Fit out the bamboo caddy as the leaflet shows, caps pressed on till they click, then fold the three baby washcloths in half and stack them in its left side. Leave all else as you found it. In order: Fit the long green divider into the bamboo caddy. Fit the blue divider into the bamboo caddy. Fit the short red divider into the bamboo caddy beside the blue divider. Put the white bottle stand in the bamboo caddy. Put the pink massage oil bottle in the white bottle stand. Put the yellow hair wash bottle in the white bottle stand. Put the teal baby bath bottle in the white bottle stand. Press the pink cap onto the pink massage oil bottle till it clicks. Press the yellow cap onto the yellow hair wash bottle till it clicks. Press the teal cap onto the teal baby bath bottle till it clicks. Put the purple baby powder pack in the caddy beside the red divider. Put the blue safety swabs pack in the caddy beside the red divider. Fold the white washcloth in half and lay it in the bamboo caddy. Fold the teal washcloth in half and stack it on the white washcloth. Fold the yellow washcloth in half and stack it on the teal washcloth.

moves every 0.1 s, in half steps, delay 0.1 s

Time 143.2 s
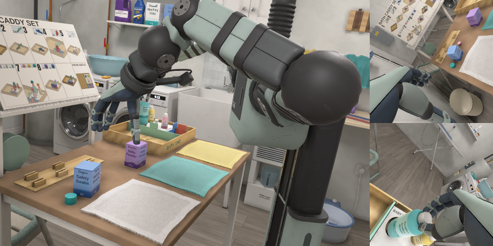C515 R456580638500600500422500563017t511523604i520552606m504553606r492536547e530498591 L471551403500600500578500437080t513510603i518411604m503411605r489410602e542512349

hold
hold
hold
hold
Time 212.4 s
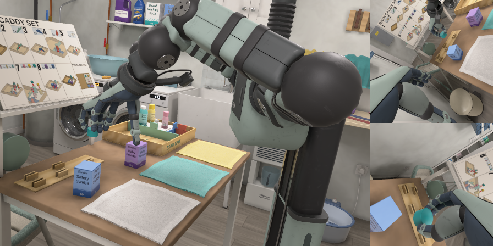C515 R438575483500599510400500504024t512520604i520557605m505556605r491536546e487495526 L471551403500600500578501437080t513510603i518411604m503411605r489410602e542512349

R515494585500510500500
R514496587500512500500
R514496587500512500500
R515496585500512500500e524482554
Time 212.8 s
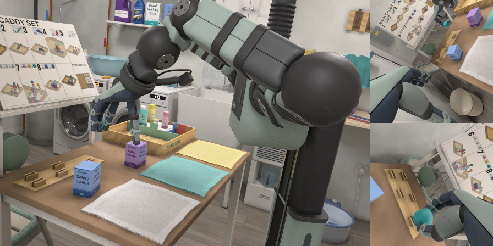C515 R441574501501599510401500513024t512520604i520557605m505556605r491536546e490491540 L471551403500600500578501437080t513510603i518411604m503411605r489410602e542512349

R515496585500512500500
R516496586500512500500
R516498586500510500500
R515496585501510498500
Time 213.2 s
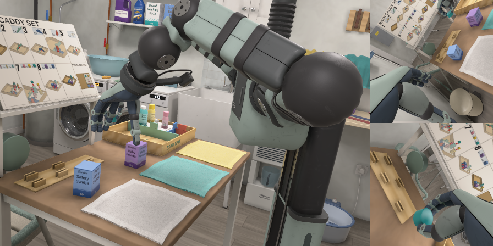C515 R444573520502599510402500521024t512520604i520557605m505556605r491536546e496488553 L471551403500600500578501437080t513510603i518411604m503411605r489410602e542512349

R514496587501512498500
R515496585502512501500
R515496585502512501500e538518562
R515496585500512500500e541522564
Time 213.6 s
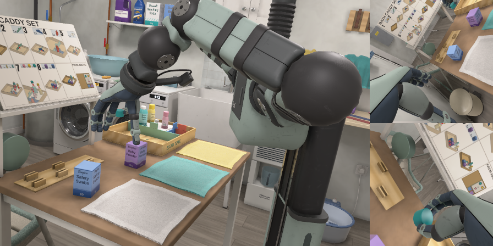C515 R447572538503599510404500529024t512520604i520557605m505556605r491536546e503489567 L471551403500600500578500437080t513510603i518411604m503411605r489410602e542512349

R516498586500510500500
R515496585500510500500
R515498585500512500500
R516498584500512500500t503522493i498486496
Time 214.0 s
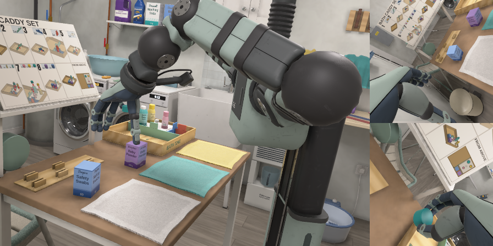C515 R449572557504599510407500537024t512520604i520557605m505556605r491536546e513494580 L471551403500600500578500437080t513510603i518411604m503411605r489410602e542512349

R514496583502510501500
R511498579502510501500t503524492
R510498578500508500500t503525491i498484495m500490497
R509500575500508500500
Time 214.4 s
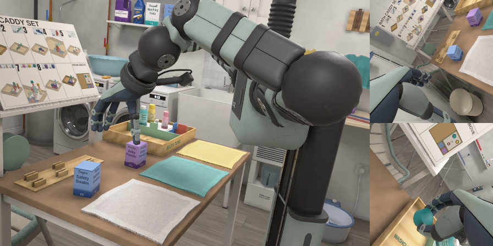C515 R452572574505599510410500544024t512520604i520557605m505556605r491536546e524499589 L471551403500600500578500437080t513510603i518411604m503411605r489410602e542512349

R509500575500508500500t503525491m500489496
R509498575500508500500t503527490i498483494
R511498576500508500500e528536519
R509500575502508501500
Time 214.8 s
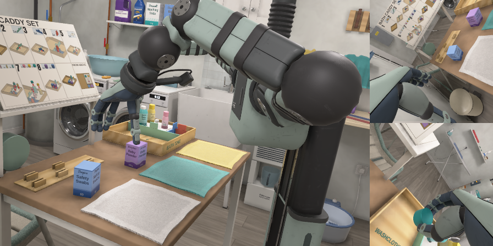C515 R453572591505599509413500549024t512520604i520557605m505556605r491536546e532506595 L471551403500600500578500437080t513510603i518411604m503411605r489410602e542512349

R509500575502508501500
R509498575500508500500
R509498575500506500500
R509498575502506501500
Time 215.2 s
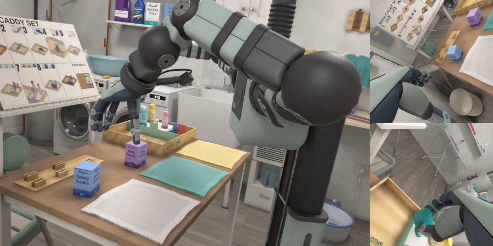C515 R455572608506599508416500554024t512520604i520557605m505556605r491536546e537513598 L471551403500600500578500437080t513510603i518411604m503411605r489410602e542512349

R509500575502508501500
R510498573500508500500
R509500571500508500500
R507502562502508501500
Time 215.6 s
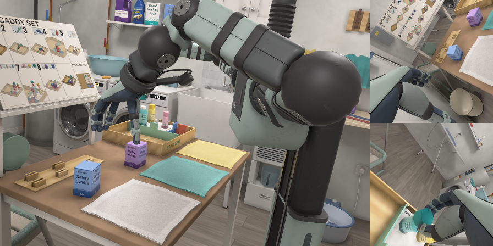C515 R456572624506599508419500559024t512520604i520557605m505556605r491536546e539515599 L471551403500600500578500437080t513510603i518411604m503411605r489410602e542512349

R505506550
R504508537502504501500
R504510525
R501514517500502500500
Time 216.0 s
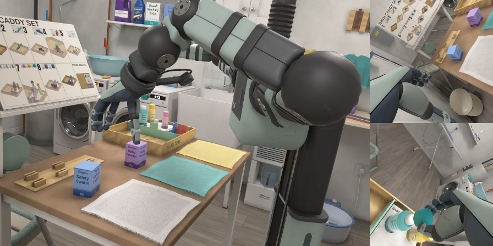C515 R457574635506599508422500562024t512520604i520557605m505556605r491536546e538515599 L471551403500600500578500437080t513510603i518411604m503411605r489410602e542512349

R502518513
R501518505
R502518501
R503516499
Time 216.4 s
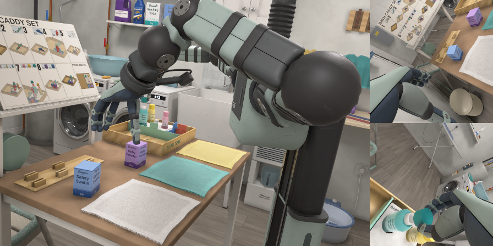C515 R457578637507599508422500562024t512520604i520557605m505556605r491536546e536515598 L471551403500600500578500437080t513510603i518411604m503411605r489410602e542512349

R503514499
R503510499
R503508499
hold
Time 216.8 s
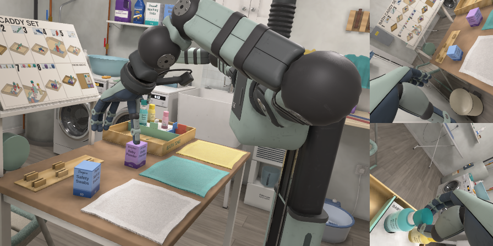C515 R457582638507599508422500562024t512520604i520557605m505556605r491536546e536516598 L471551403500600500578500437080t513510603i518411604m503411605r489410602e542512349

hold
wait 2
Rt505527490
R503498495
hold
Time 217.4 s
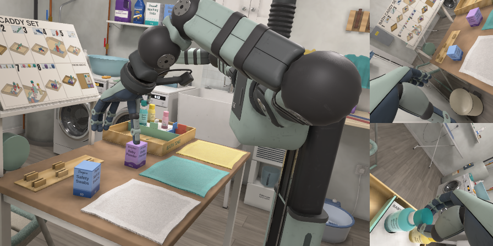C515 R457582638507599508422500562024t512520604i520557605m505556605r491536546e536516598 L471551403500600500578500437080t513510603i518411604m503411605r489410602e542512349

R502496497
hold
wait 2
R503500499
R503502499
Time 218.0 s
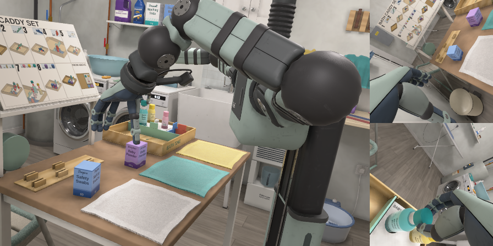C515 R457582637506599508422500562024t513520604i520557605m505556605r491536546e536516598 L471551403500600500578500437080t513510603i518411604m503411605r489410602e542512349

R500502500
R500502500501500503500
R501504498
R503506499
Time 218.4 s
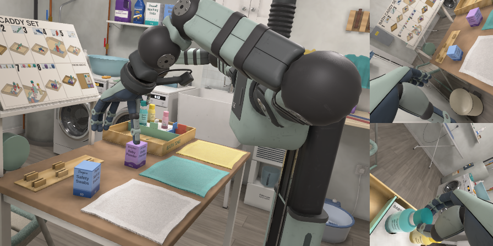C515 R456583637506599508422499562024t513520604i520557605m505556605r491536546e536516598 L471551403500600500578500437080t513510603i518411604m503411605r489410602e542512349

R501506498
R501506498t502527490
R503506499
R503506499
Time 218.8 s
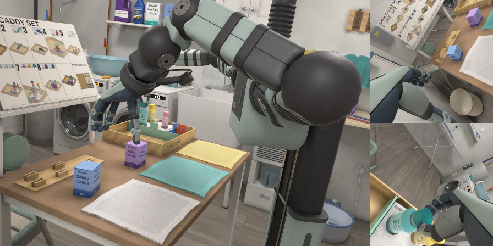C515 R456585637506599508422499562024t513520604i520557605m505556605r491536546e536517598 L471551403500600500578500437080t513510603i518411604m503411605r489410602e542512349

R504506498
R504506498
R503506499
R503504499
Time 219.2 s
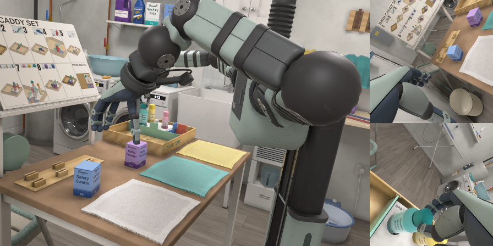C515 R456586637505600508422499562024t512520604i520557605m505556605r491536546e536517598 L471551403500600500578500437080t513510603i518411604m503411605r489410602e542512349

R503504499
hold
R503504499
hold
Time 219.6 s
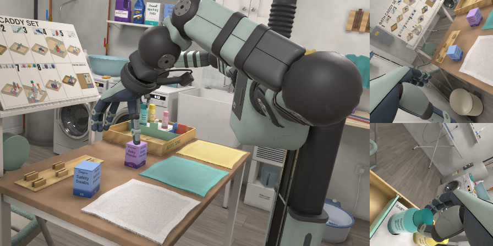C515 R456587637505600509422499562024t511520604i520557605m505556605r491536546e535517598 L471551403500600500578500437080t513510603i518411604m503411605r489410602e542512349

R502500501
R503500499
R503500499
Rt505527491
hold
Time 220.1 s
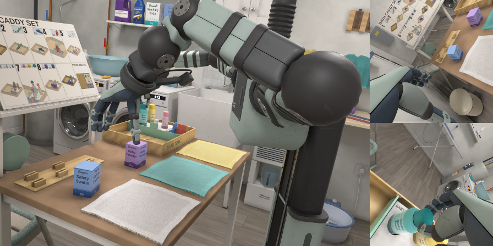C515 R456587637505599508422499562024t511520604i520557605m505556605r491536546e535517598 L471551403500600500578500437080t513510603i518411604m503411605r489410602e542512349

hold
hold
R503504499
R503510499
R504514498
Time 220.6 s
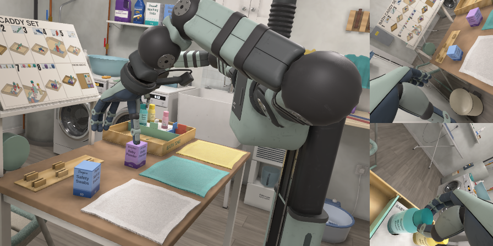C515 R456587637505600508422499562024t512520604i520557605m505555605r491536546e535517598 L471551403500600500578500437080t513510603i518411604m503411605r489410602e542512349

R504516500
R504516500
R504516500
R504518500
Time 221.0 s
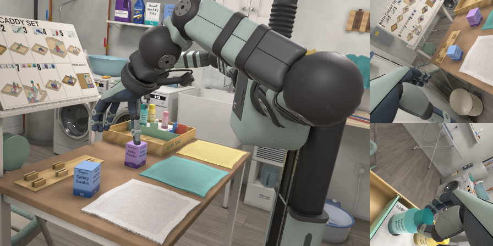C515 R456587637505600509422498563024t511520604i520557605m505555605r491536546e535517598 L471551403500600500578501437080t513510603i518411604m503411605r489410602e542512349

R506520501
R506520501
R506520501499500497500t506528490
hold
R506522501
Rt504528490i499485496m499488495
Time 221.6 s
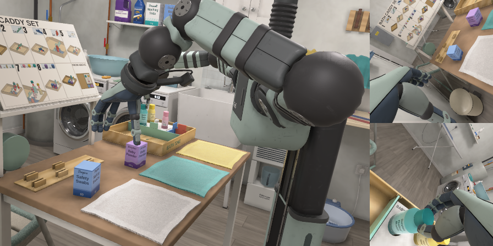C515 R456588637505599509422498563023t511520604i519556605m505555604r491536546e534517598 L471551403500600500578501437080t513510603i518411604m503411605r489410602e542512349

hold
hold
R506514501
R506508501
R504502500
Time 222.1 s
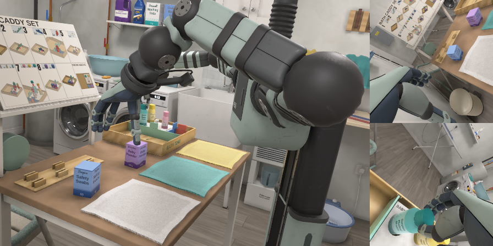C515 R456588637505599509422498563023t510520604i521556605m504555604r491536546e535517598 L471551403500600500578501437080t513510603i518411604m503411605r489410602e542512349

R504496500
R505492499
R505488499
R503488499
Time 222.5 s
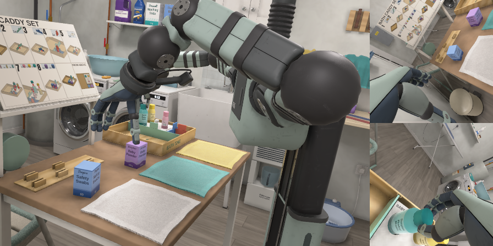C515 R456587637506599509422499563023t511520604i521556605m504555604r491536546e535517598 L471551403500600500578500437080t513510603i518411604m503411605r489410602e542512349

hold
R502494497
hold
hold
R503500499
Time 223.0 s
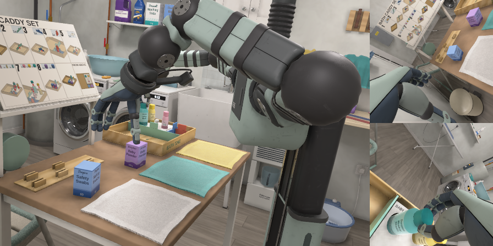C515 R456586637506599509422499562023t511520604i521556605m504555604r491536546e536517598 L471551403500600500578500437080t513510603i518411604m503411605r489410602e542512349

R503502499
hold
R502500497t503521494i497489497m500491497
Rt501507499i499496499m500497499
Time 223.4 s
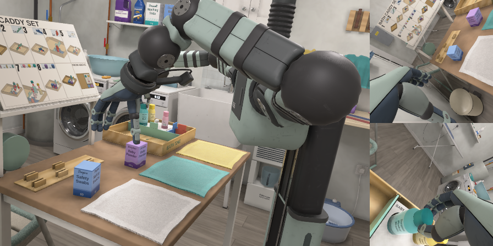C515 R456587638506599509422499563023t511520604i521556606m504555604r491536546e535517598 L471551403500600500578500437080t513510603i518411604m503411605r489410602e542512349

Rt500499500i501500500m500500499
Ri501501500m500501500
hold
Rt500500499i500501500m500501500
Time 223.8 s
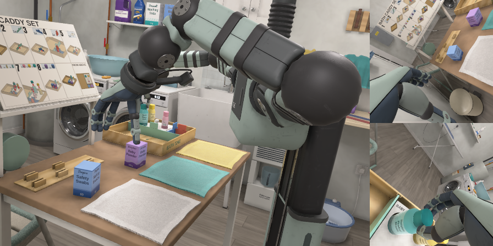C515 R456587637506599509422499563027t510517604i522558606m504556604r491536546e535517598 L471551403500600500578500437080t513510603i518411604m503411605r489410602e542512349

Rt500498500i500503500m500503500
Rt501495500i499507500m500508500r500499503
Rt502493500i499509499m500510500r501498505
Rt502493500i499509499m501510500r501498506
Rr500499505
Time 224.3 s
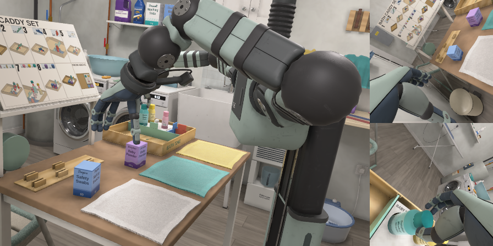C515 R456587637506599509422499562038t511513604i521564606m504564605r491535549e535517598 L471551403500600500578500437080t513510603i518411604m503411605r489410602e542512349

Ri499503500r500500504
hold
hold
Rr500500501
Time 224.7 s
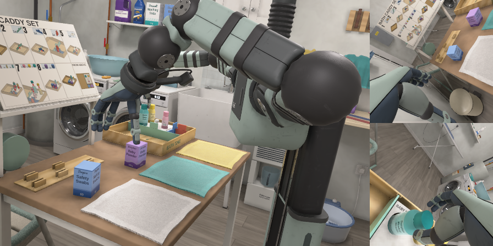C515 R456587637506599509422499562049t512508604i520570605m505570605r492534555e535517598 L471551403500600500578500437080t513510603i518411604m503411605r489410602e542512349

hold
Rt500501500
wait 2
R503488499t501500500
R503480499t500499500m500501500
R503472499
R504464498497502501500t500498500i500501500m500502500
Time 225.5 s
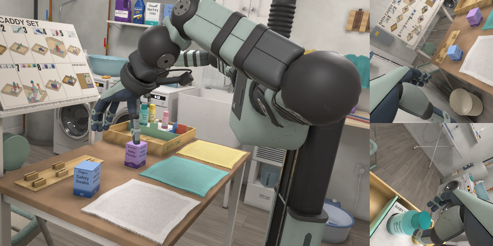C515 R456585637506599509422499562049t513509604i520570605m505570605r492534555e536517598 L471551403500600500578500437080t513510603i518411604m503411605r489410602e542512349

R504460493
R504458486
R504464465499498502500t500498500i500502500m500502500
R505472445497496501500t500499500m500501500
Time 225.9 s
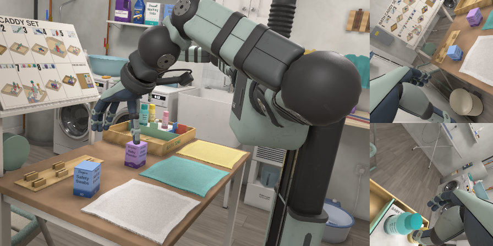C515 R456577636505600507422499563051t513507604i520571605m505571605r492534555e537515598 L471551403500600500578500437080t513510603i518411604m503411605r489410602e542512349

R507482430497494501500t500497500i500503500m500502500
R506490422497494501500t500499500i500501500
R507496421497494501500t500497500i500503500m500503500
R506496420t500499500i500501500m500501500
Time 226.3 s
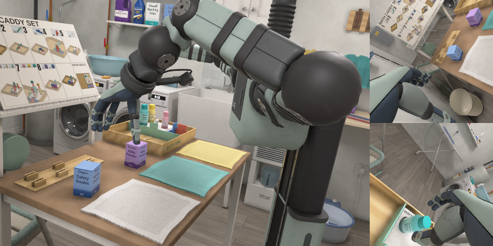C515 R457573622504600506420500560056t512505604i520573605m505573605r492534555e541517599 L471551403500600500578500437080t513510603i518411604m503411605r489410602e542512349

R506496420499494502500t500497500i500503500m500503500
R506496420499494502500t500499500i500501500m500501501
R507496421497494501500t500496500i500503500m500503500
R507496421497494501500t500499500i500501500m500501500
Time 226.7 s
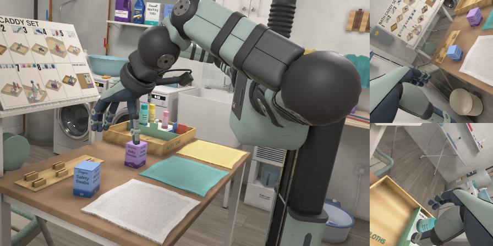C515 R458573605503600505418499557060t512503604i520576605m505576605r492534555e541517599 L471551403500600500578500437080t513510603i518411604m503411605r489410602e542512349

R506496420497494501500t500496500i500504500m500503500
R505496421497494501500t500499500i500501500m500501500
R506498422497494501500t500496500i500503500m500503500
R508500423497494501500t500499500i500501500m500501500e470470484
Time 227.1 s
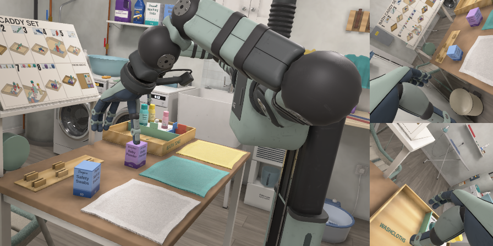C515 R459572587502600504415499553066t512500604i520579605m505578605r492534555e537510598 L471551403500600500578500437080t513510603i518411604m503411605r489410602e542512349

R511504427497494501500t500497500i500503500m500503500
R511506430497494501500t500499500i500501500m500501500
R513508431t500498500i500502500m500502500
R513508431499494502500
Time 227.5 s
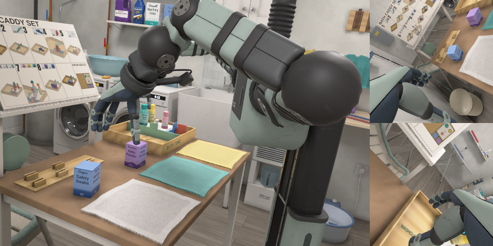C515 R460573571501600502413500549071t512497604i520581605m506581605r492534555e531503594 L471551403500600500578500437080t513510603i518411604m503411605r489410602e542512349

R511508430499494502500i500502500m500502500
R510508432497494501500i500501500
R512508433498494499500t500499500i500501500m500502500
R513508431497494501500
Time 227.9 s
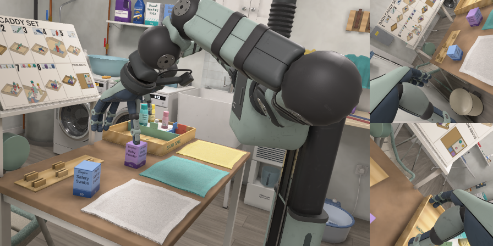C515 R463575556500600502411500546074t512496604i520583605m506582605r492534555e522496586 L471551403500600500578500437080t513510603i518411604m503411605r489410602e542512349

R511510430497494501500t500498500i500501500
R511512434499494502500
R508518447499494502500i500501500m500501500
R507522460
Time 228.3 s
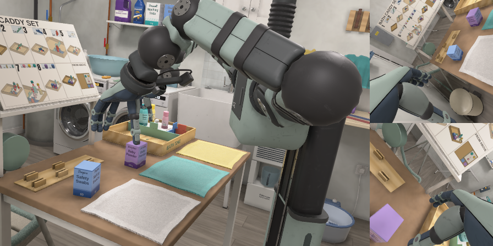C515 R465578541500600501409500542077t512494604i520584605m506584605r492534555e510489574 L471551403500600500578500437080t513510603i518411604m503411605r489410602e542512349

R505524475
R504526486
R501526494
R502526497
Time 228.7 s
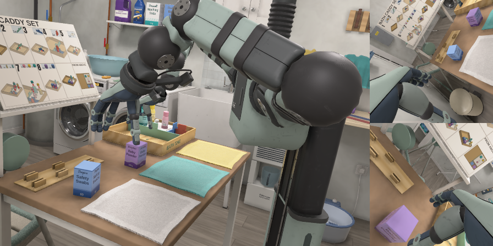C515 R466583534500600500409500540078t512494604i520585605m506584605r492534555e503489567 L471551403500600500578500437080t513510603i518411604m503411605r489410602e542512349

R501526498
R501522498
R501518498
R501512498
